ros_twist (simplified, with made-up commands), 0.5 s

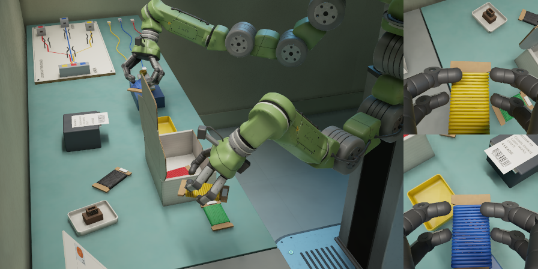R 651 -359 141, 37 53 -77, 82 -57 0, 31, tips 18 -29 133, 18 18 128, -18 32 131, -18 -32 132. L 651 301 192, 59 -28 -76, -42 -91 0, 29, tips 18 28 131, 18 -17 128, -18 -34 134, -18 33 133. Base. Camera 899 1200 891, -24 -82 -52, -96 29 0

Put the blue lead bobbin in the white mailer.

right_twist: {linear: {x: 0.005, y: -0.003, z: -0.004}, angular: {x: 0.00, y: 0.01, z: 0.00}}
right_gripper: {position: 0.031}
right_thumb: {thumb_x: 0.000, thumb_y: 0.000, thumb_z: 0.000}
right_index: {index_x: 0.000, index_y: 0.000, index_z: 0.000}
right_middle: {middle_x: 0.000, middle_y: 0.000, middle_z: 0.000}
right_ring: {ring_x: 0.000, ring_y: 0.000, ring_z: 0.000}
left_twist: {linear: {x: 0.005, y: -0.003, z: -0.002}, angular: {x: 0.00, y: 0.01, z: 0.00}}
left_gripper: {position: 0.029}
left_thumb: {thumb_x: 0.000, thumb_y: 0.000, thumb_z: 0.000}
left_index: {index_x: 0.000, index_y: 0.000, index_z: 0.000}
left_middle: {middle_x: 0.000, middle_y: 0.000, middle_z: 0.000}
left_ring: {ring_x: 0.000, ring_y: 0.000, ring_z: 0.000}
cmd_vel: {linear: {x: -0.002, y: 0.001}, angular: {z: -0.001}}
